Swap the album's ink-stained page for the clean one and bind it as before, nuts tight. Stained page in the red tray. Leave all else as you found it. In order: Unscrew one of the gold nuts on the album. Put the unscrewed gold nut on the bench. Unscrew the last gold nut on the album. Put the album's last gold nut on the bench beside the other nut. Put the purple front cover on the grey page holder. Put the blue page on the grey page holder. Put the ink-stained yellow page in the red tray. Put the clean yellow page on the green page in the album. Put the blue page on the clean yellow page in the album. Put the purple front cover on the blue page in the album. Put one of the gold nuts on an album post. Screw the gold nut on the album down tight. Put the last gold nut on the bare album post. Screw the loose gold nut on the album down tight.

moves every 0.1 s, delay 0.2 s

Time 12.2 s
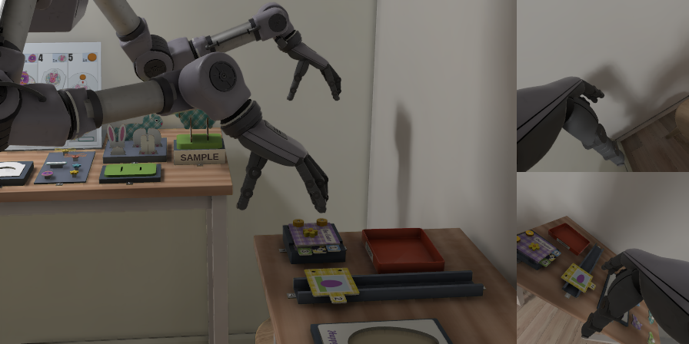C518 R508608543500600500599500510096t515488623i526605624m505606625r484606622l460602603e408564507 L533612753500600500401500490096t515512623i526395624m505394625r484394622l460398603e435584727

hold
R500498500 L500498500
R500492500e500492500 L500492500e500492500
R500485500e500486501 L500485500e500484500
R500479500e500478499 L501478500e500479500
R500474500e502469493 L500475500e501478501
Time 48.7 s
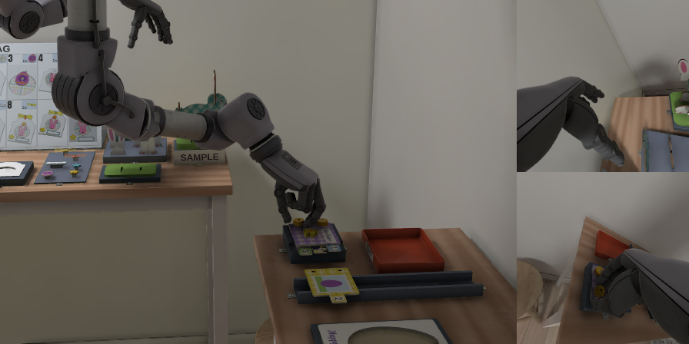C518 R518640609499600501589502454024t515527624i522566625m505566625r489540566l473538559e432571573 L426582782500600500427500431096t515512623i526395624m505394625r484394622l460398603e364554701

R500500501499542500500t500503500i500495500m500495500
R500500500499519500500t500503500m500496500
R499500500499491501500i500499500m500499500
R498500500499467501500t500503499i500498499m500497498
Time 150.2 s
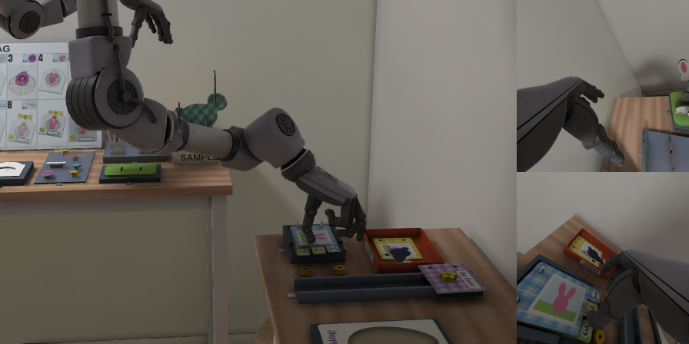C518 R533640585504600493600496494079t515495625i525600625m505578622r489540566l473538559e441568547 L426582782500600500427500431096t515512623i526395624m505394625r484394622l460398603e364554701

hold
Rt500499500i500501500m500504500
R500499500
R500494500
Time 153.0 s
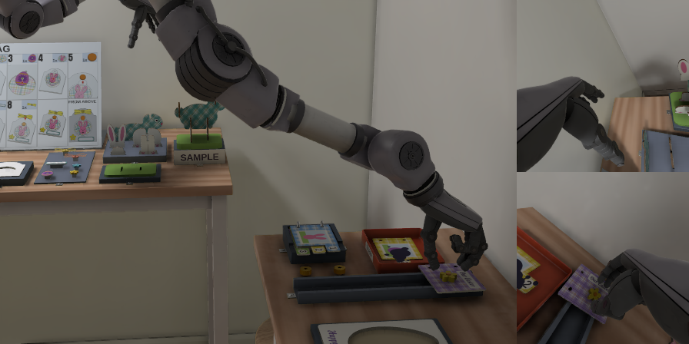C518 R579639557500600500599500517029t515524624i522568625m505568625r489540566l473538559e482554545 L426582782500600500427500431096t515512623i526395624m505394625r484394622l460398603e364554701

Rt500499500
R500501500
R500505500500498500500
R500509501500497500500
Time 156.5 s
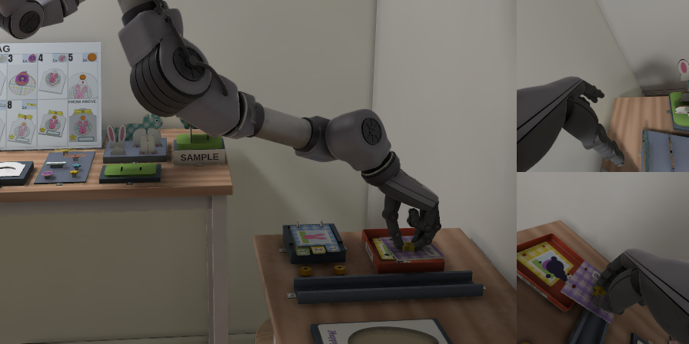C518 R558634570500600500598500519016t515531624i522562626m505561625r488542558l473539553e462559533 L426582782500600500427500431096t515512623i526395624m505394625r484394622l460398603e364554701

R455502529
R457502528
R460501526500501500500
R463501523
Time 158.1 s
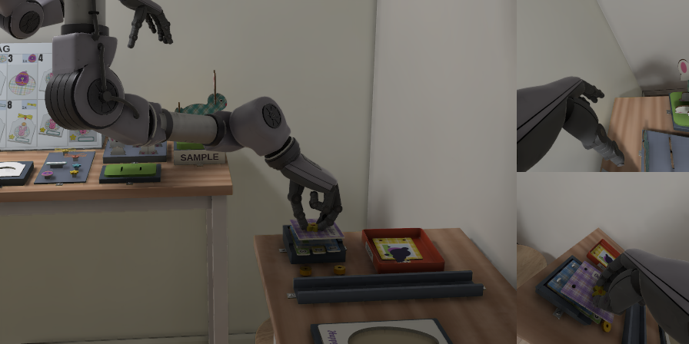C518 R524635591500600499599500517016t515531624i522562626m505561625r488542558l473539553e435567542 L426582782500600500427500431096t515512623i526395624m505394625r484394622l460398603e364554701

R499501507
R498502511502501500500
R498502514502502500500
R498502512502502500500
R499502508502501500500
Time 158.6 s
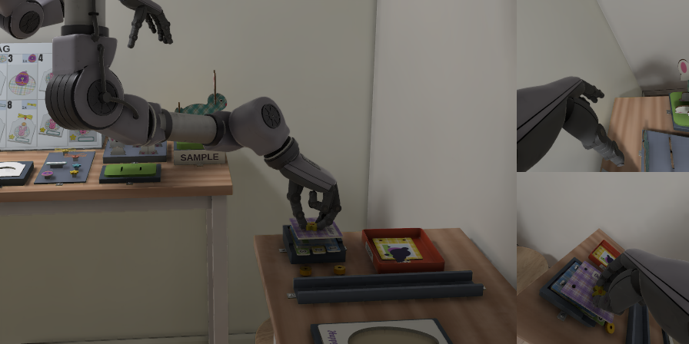C518 R523636594500600502599500515016t515531624i522562626m505561625r488542558l473539553e434568546 L426582782500600500427500431096t515512623i526395624m505394625r484394622l460398603e364554701

R500503504
R500503502
R500503500
R500504499
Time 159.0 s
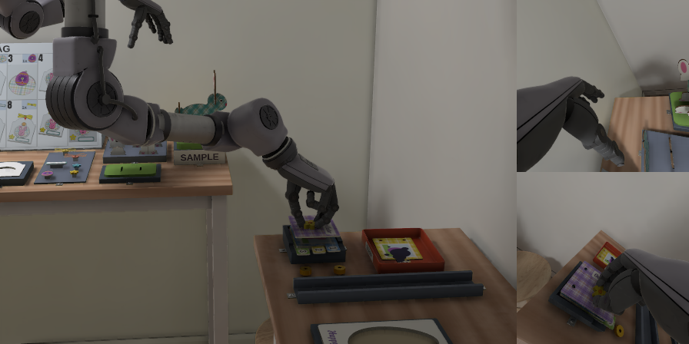C518 R523637598500600504599500514016t515531624i522562626m505561625r488542558l473539553e433568548 L426582782500600500427500431096t515512623i526395624m505394625r484394622l460398603e364554701

R500505500
R500505500
R500506500
R500506500
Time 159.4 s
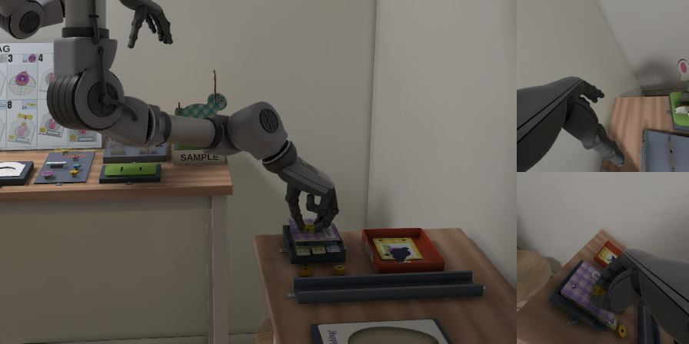C518 R523639598500600504599500514016t515531624i522562626m505561625r488542558l473539553e433569549 L426582782500600500427500431096t515512623i526395624m505394625r484394622l460398603e364554701

hold
hold
Rt502506499i500495498l500501499
hold
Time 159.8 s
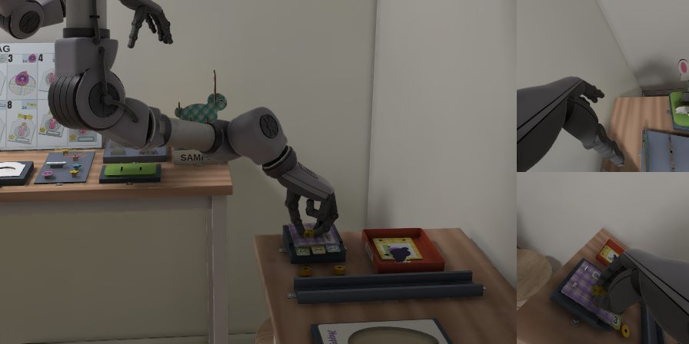C518 R523641598500600504599500514016t515531624i522562626m505561625r488542558l473539553e434569549 L426582782500600500427500431096t515512623i526395624m505394625r484394622l460398603e364554701

hold
Rt500503499i500498499m500499499
Rt499500500i500500501m500501500l500499501
Ri500501500
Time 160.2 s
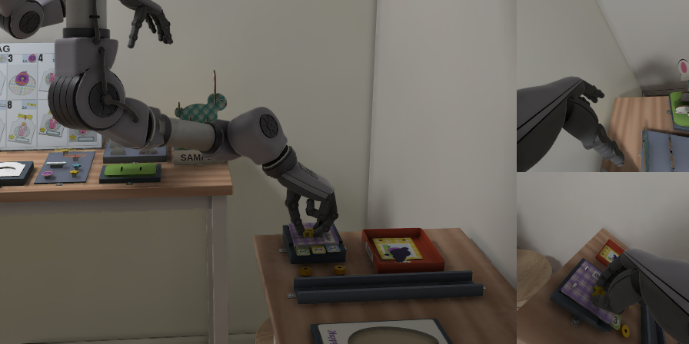C518 R523640598500600504599500514016t515530625i522561625m505560625r488542558l472539552e434569549 L426582782500600500427500431096t515512623i526395624m505394625r484394622l460398603e364554701

Rt500499500i500501500m500501500
Ri500501500m500501500
Rt500498500i500501500m500502500
Rt500495500i500505500m500506500
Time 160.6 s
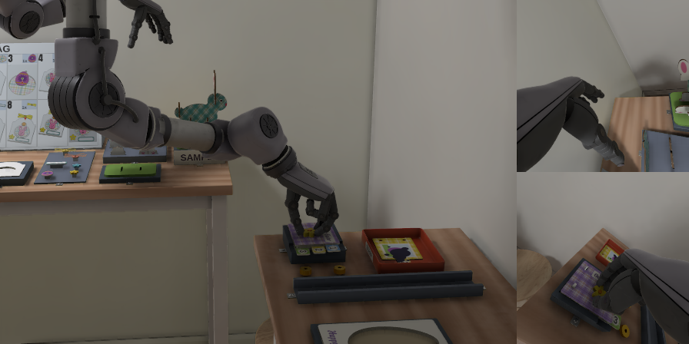C518 R523640598500600504599500514019t515529625i522564626m505562625r488542558l473539553e434569549 L426582782500600500427500431096t515512623i526395624m505394625r484394622l460398603e364554701

Rt500493500i501508500m500511500r500499504l500500503
Rt500496500i501506500m500507500r500499505l500499504
Rr500498506l500499504
Rr500499505l500499503
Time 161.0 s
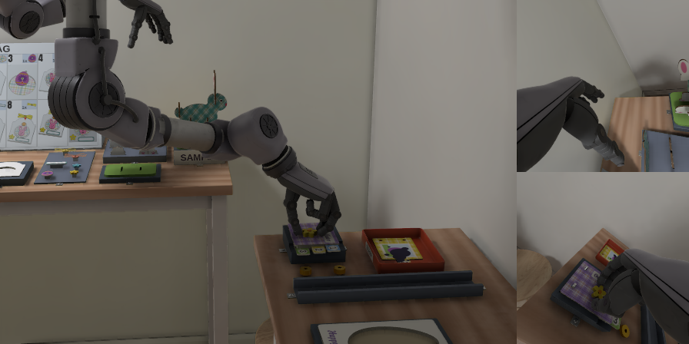C518 R523640598500600504599500514033t515523625i523570626m505571625r489541561l473538556e434569549 L426582782500600500427500431096t515512623i526395624m505394625r484394622l460398603e364554701

Rl500500502
hold
hold
R500495500
R500489499
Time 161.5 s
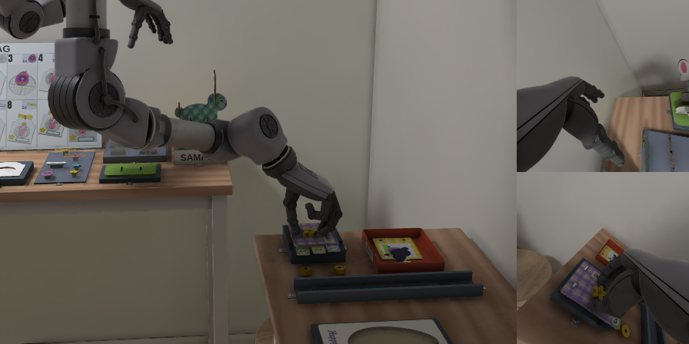C518 R523640598500600504599500514033t515523625i523571626m505571625r489540566l473538559e434569549 L426582782500600500427500431096t515512623i526395624m505394625r484394622l460398603e364554701

R500484497
R499482494t500501500i500499500m500498500
R498487483499501500500
R496494470499502500500m500499500
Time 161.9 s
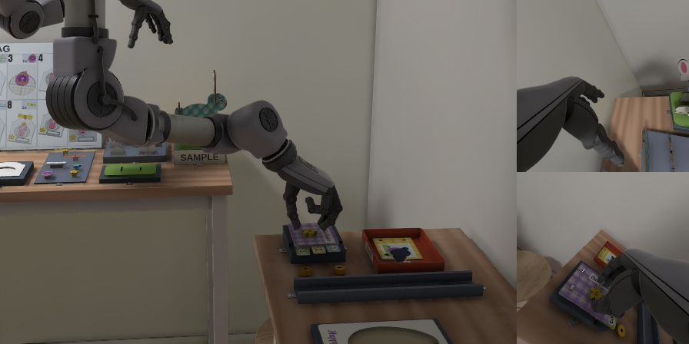C518 R523635597500600504599500514033t515523625i523571626m505571625r489540566l473538559e433568546 L426582782500600500427500431096t515512623i526395624m505394625r484394622l460398603e364554701

R494499458498502500500i500499500
R494501455498502500500
R495505462498501500500
R496511473
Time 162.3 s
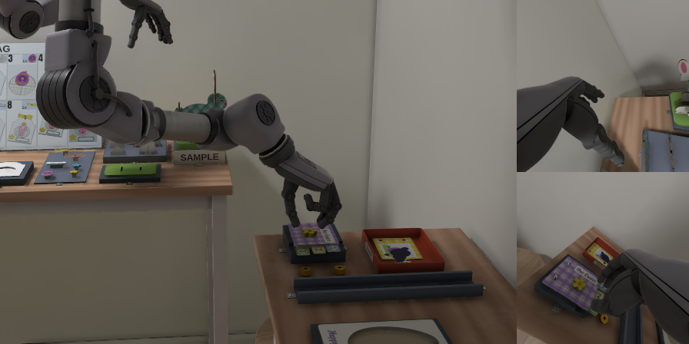C518 R521633583500600502599500511031t515524625i522570626m505569625r489540566l473538559e433562531 L426582781500600500427500431096t515512623i526395624m505394625r484394622l460398603e364554701

R498518487
R499523496
R500520500
R500515500
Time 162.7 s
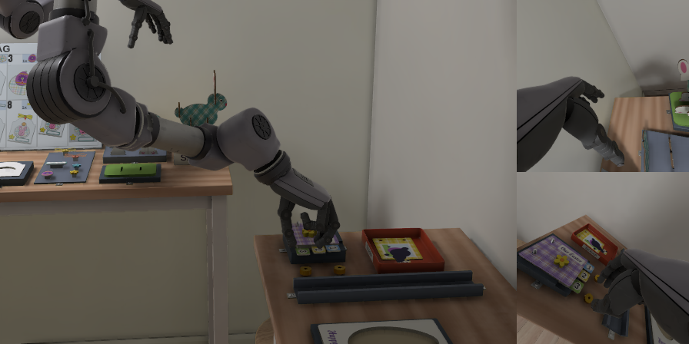C518 R520639573500600500599500511031t515524625i522569626m505569625r489540566l473538559e433560528 L426582781500600500427500431096t515512623i526395624m505394625r484394622l460398603e364554701

R500508500
hold
R500500500
hold
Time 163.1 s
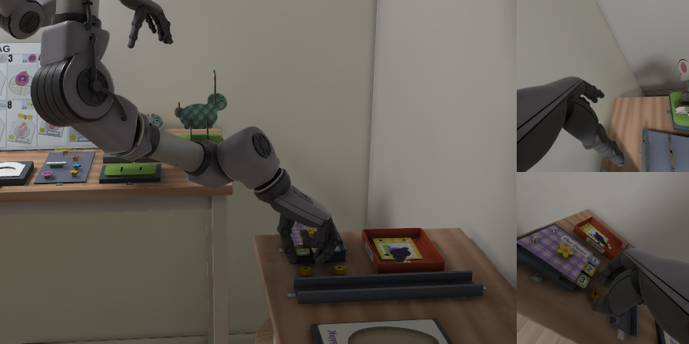C518 R519644573500600500599500511031t515524625i522569626m505569625r489540566l473538559e433562530 L426582782500600500427500431096t515512623i526395624m505394625r484394622l460398603e364554701

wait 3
R500503500
R500506500
R499508501
R500509501
R500508500500501500500
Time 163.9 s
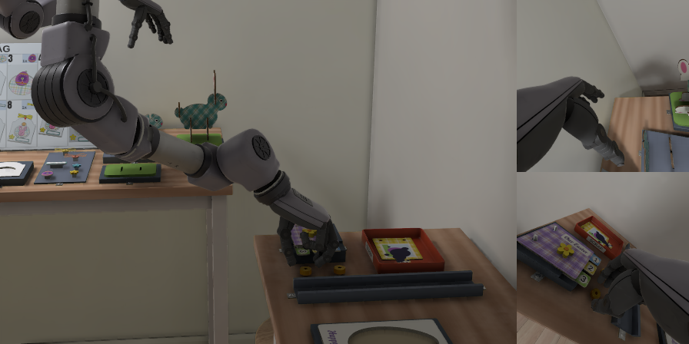C518 R519646573500600500599500511031t515524625i522569626m505569625r489540566l473538559e433562531 L426582782500600500427500431096t515512623i526395624m505394625r484394622l460398603e364554701

R500507500
hold
hold
hold
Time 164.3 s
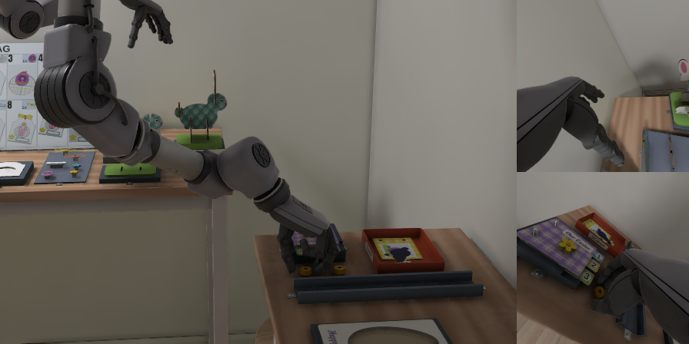C518 R519649574500600500600500510031t515524625i522569626m505569625r489540566l473538559e433563533 L426582782500600500427500431096t515512623i526395624m505394625r484394622l460398603e364554701

Rt500503500i500497500m500498500
Rt500507500i499494500m500495500
Ri499494500m500492500
Rt500506500i499494500m500495500
Rt500506500i499494500m500495500
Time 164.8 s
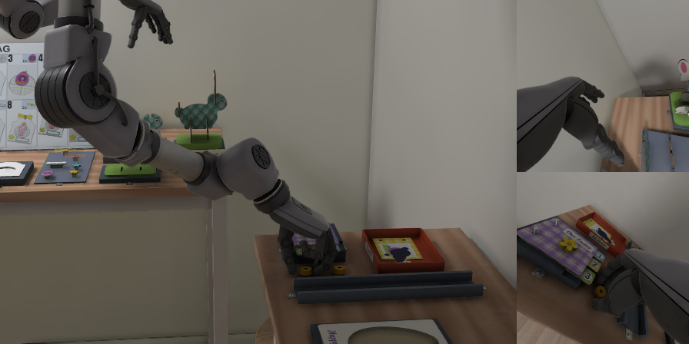C518 R519649574500600500600500510023t515528625i522565626m505566625r489540566l473538559e433563533 L426582782500600500427500431096t515512623i526395624m505394625r484394622l460398603e364554701

Rt500503499i500497499m500499499
Rt501507498i500496499m500497499r500500499l500500499
Rt501511496i500495498m500496498r500500497l500500497
Rt501512496i500494498m500495498
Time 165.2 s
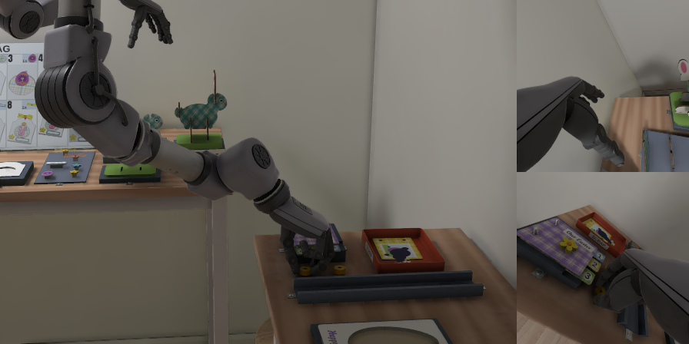C518 R519649574500600500600500510015t515531625i522561626m505562625r489540566l473538559e433563533 L426582782500600500427500431096t515512623i526395624m505394625r484394622l460398603e364554701

R500500500i499493498m500494498r500500497
Rr500500497l500500498
Rl500500498
Rr500500497l500500498
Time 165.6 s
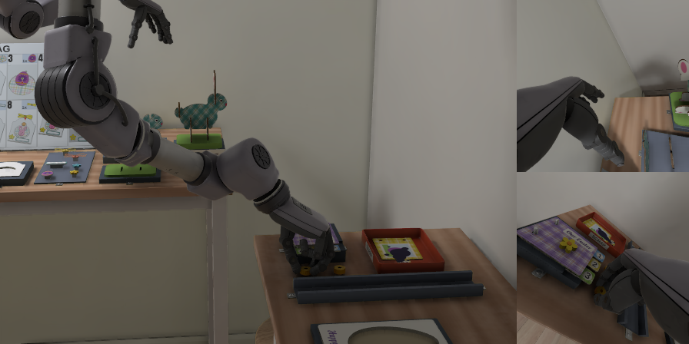C518 R519649574500600500600500510013t515533624i522561626m505561625r489540562l473538556e433563533 L426582782500600500427500431096t515512623i526395624m505394625r484394622l460398603e364554701

R500499500t502511497r500501497l500501498
R500494500
R500488500
R500480499r500501498l500501498
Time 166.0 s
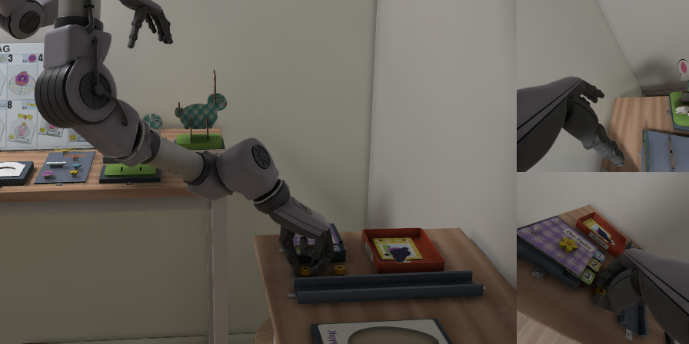C518 R519649574500600500600500510013t515533624i522561626m505561625r488541558l473538553e433563533 L426582782500600500427500431096t515512623i526395624m505394625r484394622l460398603e364554701

R500474500500499500500
R501472502500496500500
R501475506499491500500
R501484514500479500500
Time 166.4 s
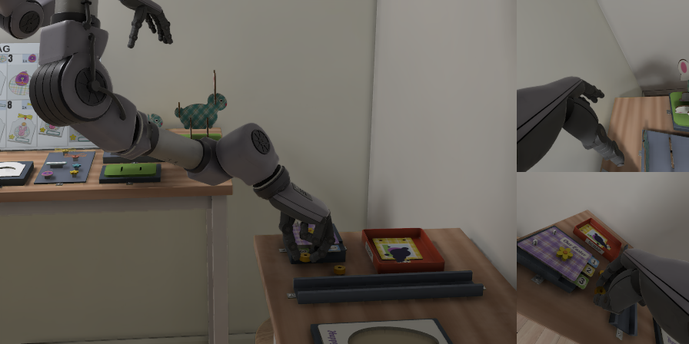C518 R519639574500600500599500511013t515533624i522561626m505561625r488542556l472539551e433560527 L426582782500600500427500431096t515512623i526395624m505394625r484394622l460398603e364554701

R502494521500467500500
R503499524500461500500
R503499526500460500500
R503499526500460500500
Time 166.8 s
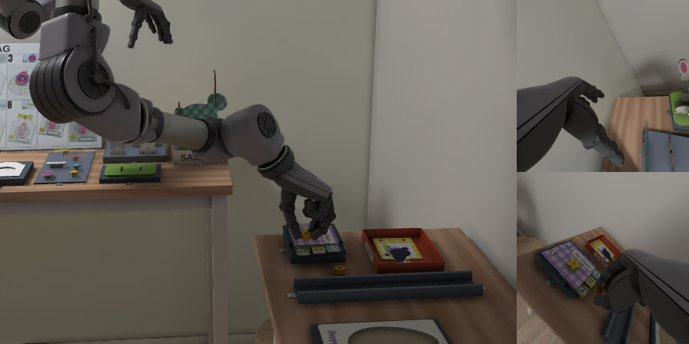C518 R520634580500600499589500545013t515533624i522561626m505561625r488542556l472539551e438558524 L426582782500600500427500431096t515512623i526395624m505394625r484394622l460398603e364554701

R503500525501461500500
R503500526501460501500
R504499526500460501500
R504499525500461501500
